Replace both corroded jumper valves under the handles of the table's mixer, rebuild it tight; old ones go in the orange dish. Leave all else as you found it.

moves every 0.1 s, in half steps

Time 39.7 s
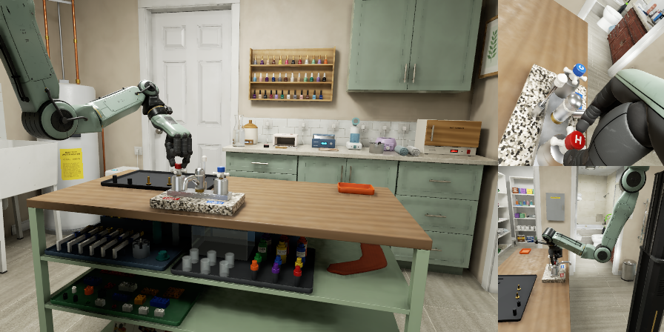C510 R441547517501600500587499450015t519532649i520580650m508552589r487549580e374512454

Rt500505500i501495500
Rt500501500i500499500
Rt500505499i500495499r500500499
Rt501510497i501491497m500500497r500500496
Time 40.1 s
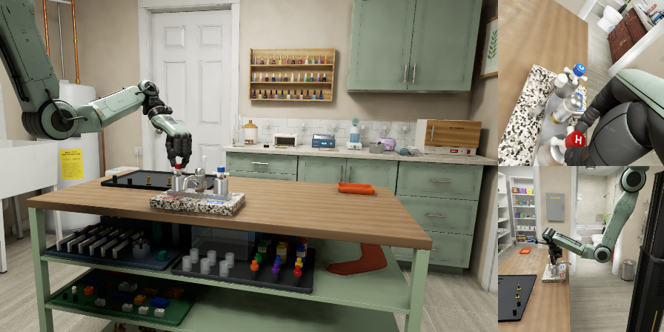C510 R441547517501600500587500450009t519536649i521577650m508552589r487549580e374511454

Rt501513496i502487496m500500496
Rr500500496
R500498500500484500500t501513497i502487497m500500496r500500497
R500498500500462500500m500500496r500500497
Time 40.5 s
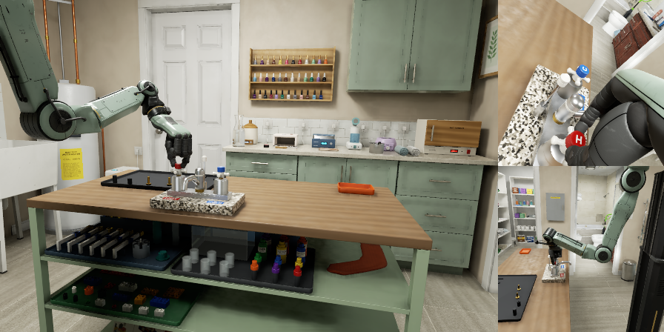C510 R441548517500600500589500454008t520537648i521576650m508552585r487549574e374512453

R500498500500440500500m500500496r500501497
R500500500500426500500m500500496r500501497
R500500500502422499500
R500500500503426501500t501513496m500500496r500501497
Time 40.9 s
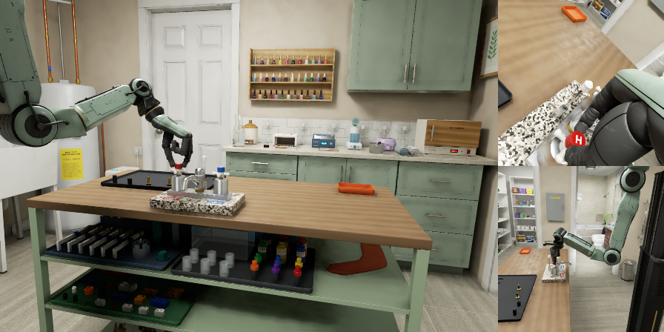C510 R442548517500600499599500511008t519537649i521575650m509553579r487550571e369514441

R500498500503430501500
R500498500502434499500
R500500500502436499500m500501498r500501498
R500498500502438499500
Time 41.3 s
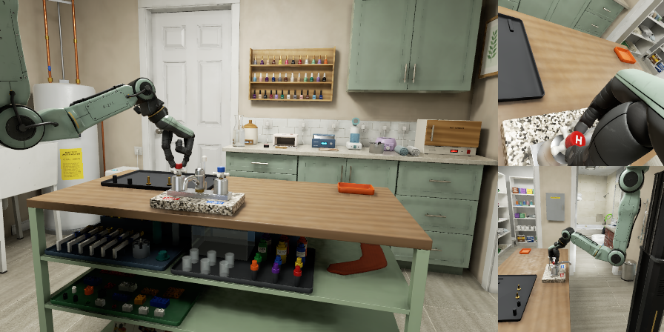C510 R442548517500600500582500558008t519537649i521575650m509553576r487551568e366515434

R500498500500440500500
R500498500500440500500
R500498500500438500500
R500498500500436500500
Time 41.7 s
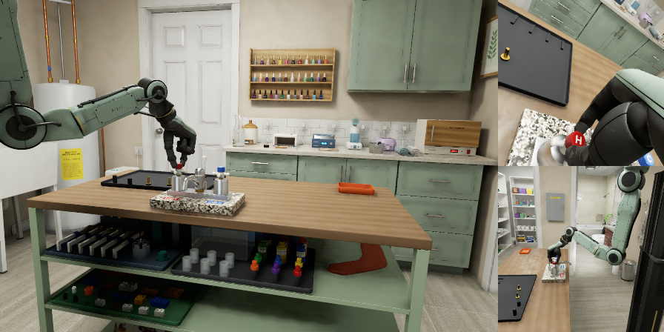C510 R442548517501600500547500588008t519537649i521575650m509554575r487552567e368515435

R500498500501434502500
R500498500501430502500
R500498500500426500500
R500498500500422500500
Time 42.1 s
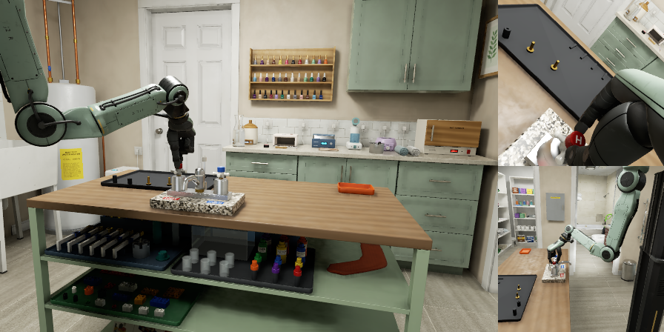C510 R442548517501600500494500600008t519537649i521575650m509554575r487552567e377514440

R500498500498416501500
R500498500498412501500
R500498500498412501500
R500498500500436500500
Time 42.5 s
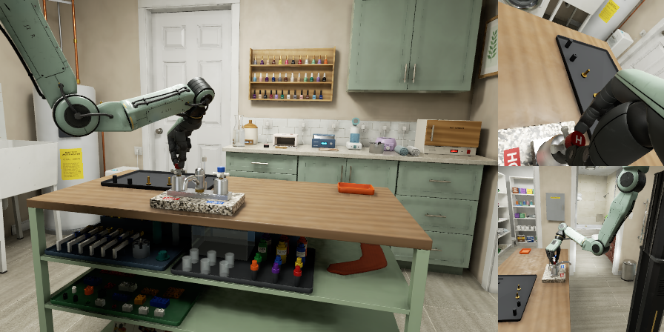C510 R442548517500600500441500581008t520537649i521575650m509554575r487552567e393508450

R500498500500472500500
R499498498498494501500
hold
Rt501512497
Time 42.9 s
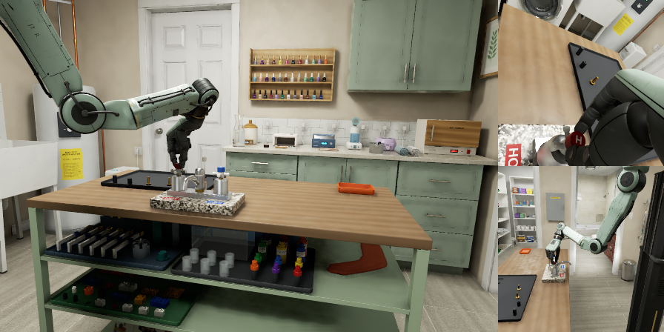C510 R442547517500600500431500572008t519537649i521576650m509554575r487552567e396507452

R500498500500502500500t501506499i501494499
R499498498500504500500t501500500i500501500
R499500498500516500500t500499500
R500500500500534500500
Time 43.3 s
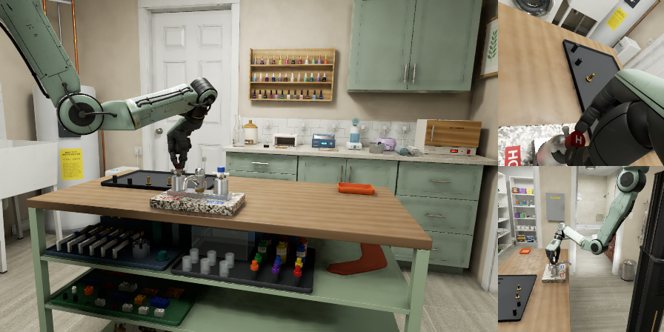C510 R442547517500600500438500578011t520536649i521577651m509554575r487552567e395507451

R497500499500554500500t500499500i500501500
R499500498500574500500t501499500
R499500498499584498500t500495500i499505500m500500501r500499501
R500500500499584498500m500499507r500498506
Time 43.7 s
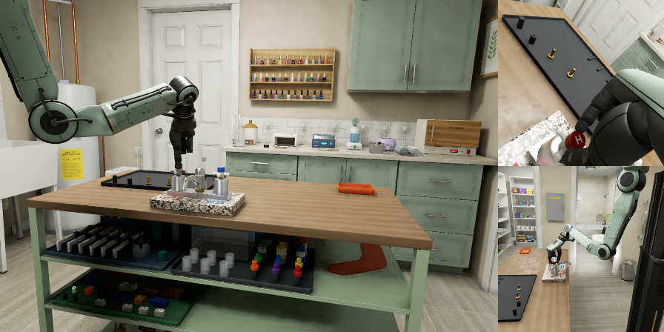C510 R442547517500600499489501599015t520532649i520581651m509554576r487551568e383512443

R498500501502580499500t500497500i500502500m499500508
R498500501502576499500m499500507r500499507
R500500500499572498500m500498505r500499507
R500500500499566498500i500499499m500498505
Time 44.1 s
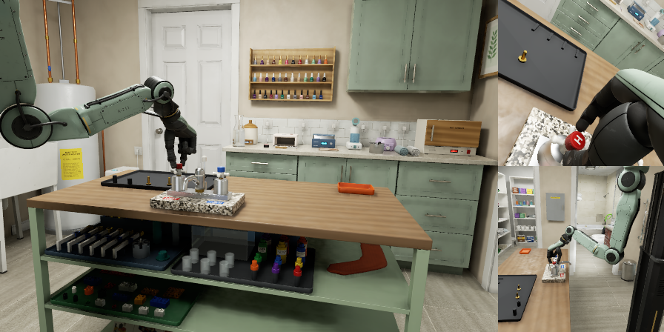C510 R442547517499600499544501590017t520531649i521582651m508552585r487549577e371515436

R500500500501562497500m500499504
R500500500501562497500r500500501
R500500500500562500500i499500500m500501502r500500501
R498502501500562500500
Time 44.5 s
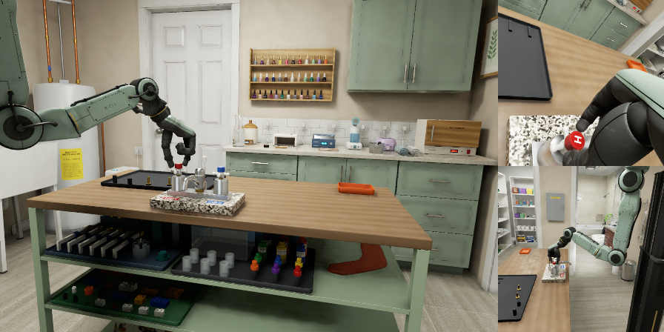C510 R442547517500600500580500560017t520531649i520581650m508551589r487549579e366515434

R498502501500564500500m500501501
R500500500500566500500
R500500500498566501500
R501500502498568501500
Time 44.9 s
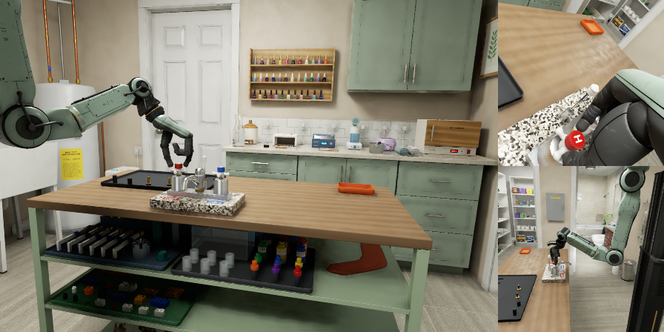C510 R442547517500600500599500514017t520531649i520582650m508552589r487549580e367515437

R501500502498574501500
R501502502498578501500
R499502503498582501500
R498500501498566501500
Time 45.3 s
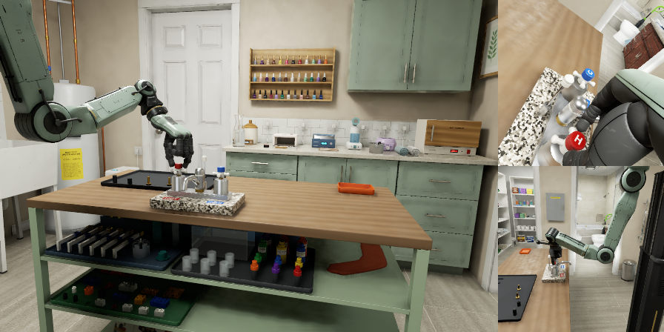C510 R442547517501600501590500457017t520531649i520581650m508552589r487549580e373513450

R500498500498534501500
hold
R500498500498500501500
hold
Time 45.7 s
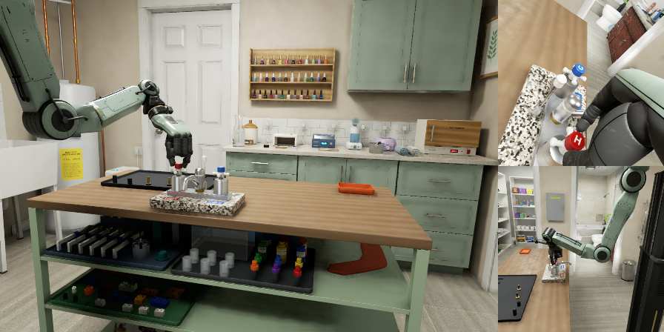C510 R442547517500600500586500450017t520531649i520581650m508552589r487549580e375511454

Rt500504500i501496500
R500502500t500506500i501495500
Ri501495500
Rt500505500i500495500
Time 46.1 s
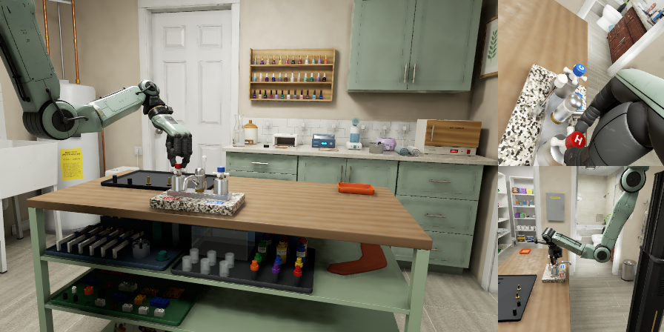C510 R442547517500600500587500450010t520535649i521577650m508552589r487549580e375511454

Rt499500500i500498500
Rt500507498i500494498m500500499r500500499
Rt501514496i502488496m500500496r500500496
Rt502519494i503483494
R500500500500490500500m500500496r500500496
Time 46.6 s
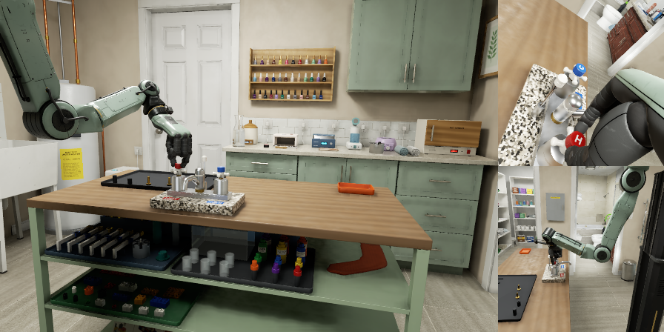C510 R442547517500600500587500450008t520537649i521575650m508552586r487549576e375511454

R500500500500470500500m500500496r500500497
R500498500500450500500m500500496r500500497
R500498500502432499500i502483495m500500496r500501497
R500498500502422499500
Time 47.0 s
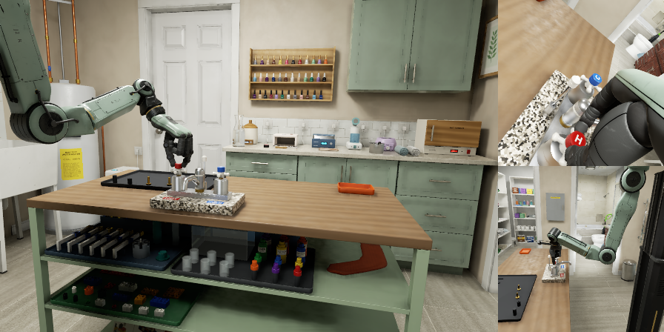C510 R442547517500600499599500483007t520537648i521575650m508552581r487549573e371514446

R499498498502424499500m500500496r500501497
R500500500502428499500
R500498500502432499500t500517495m500501497r500501497
R500498500502436499500
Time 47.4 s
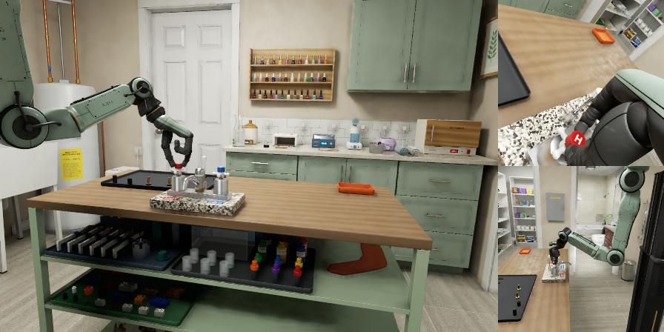C510 R442547517500600499595500532007t521537648i521575650m508553578r487550570e366515435

R500500500500438500500
R500498500501438502500m500501499r500501499
R500498500501438502500
R500498500500438500500
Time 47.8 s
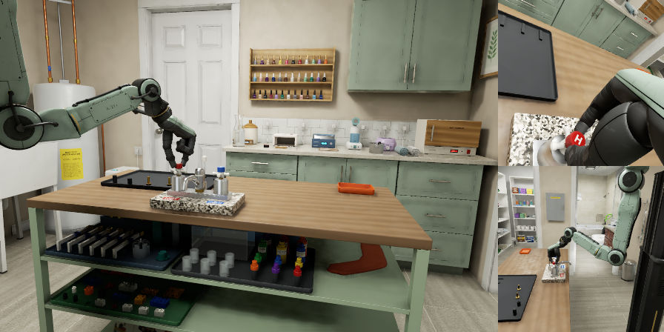C510 R442547517500600500565500576008t520537648i521575650m508554576r487551568e366515434

R500498500500436500500
R500498500500436500500
R500498500500432500500
R500498500500428500500
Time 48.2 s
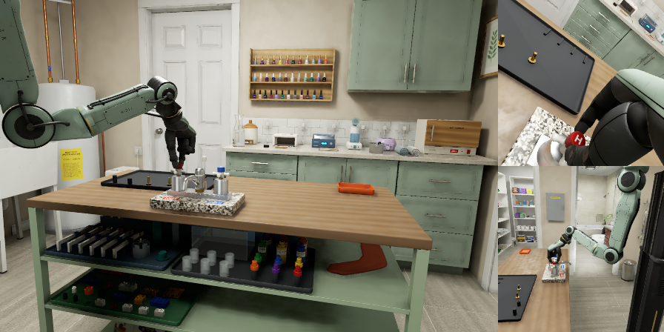C510 R442547517501600500521500598008t520537648i521575650m508554576r487552568e373514438

R500498500501424502500
R500498500498418501500
R500498500498418501500
R500498500498426501500
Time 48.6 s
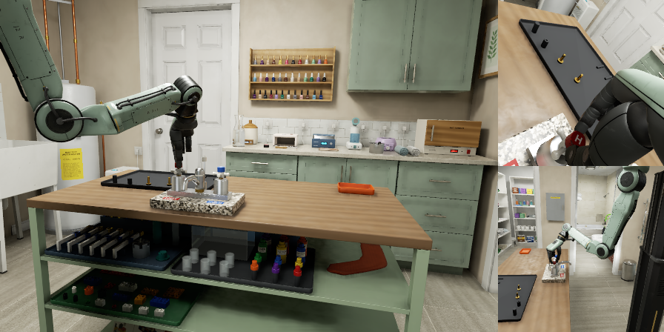C510 R442547517501600500462500592008t520537648i521575650m508554576r487552568e387511446

R500498500498440501500
R500496500498454501500
R499496498498472501500
R497498499500488500500
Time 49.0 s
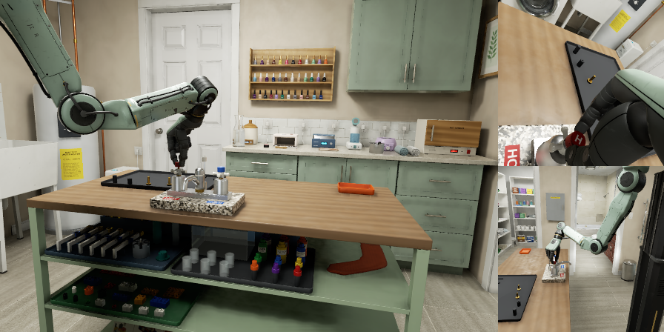C510 R442546517500600500432500573008t520537648i521575650m508554576r487552568e396507452

hold
R500500500
hold
R500496500
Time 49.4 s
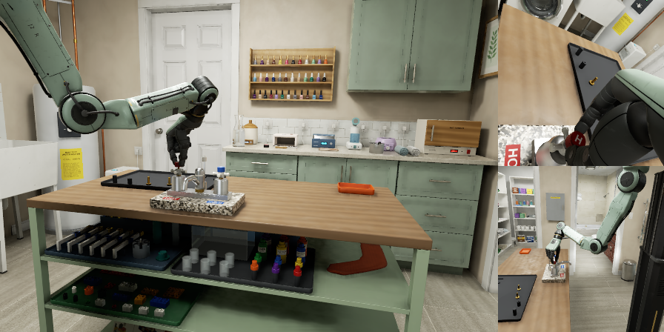C510 R442546517500600500431500572008t520537648i521575650m508554576r487552568e396507452

R500486500
R496478509499502503500
R487478529499504503500
R474486555500508500500
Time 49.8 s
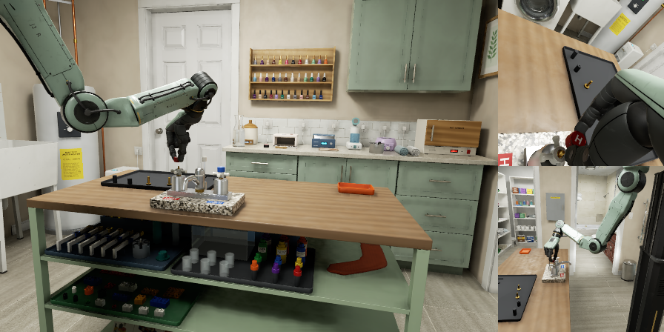C510 R440542521499600500433500574008t520537648i521575650m508554576r487552568e397506453

R465498579500510500500
R459510592500512500500
R457518595500512500500
R457522593502512499500
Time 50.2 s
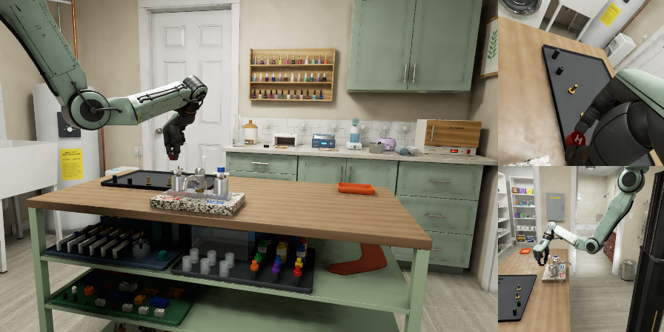C510 R431545541499600499439501579008t520537648i521575650m508554576r487552568e394505460

R458524594502514499500
R457528593502514499500
R457532593503512501500
R457536593503512501500
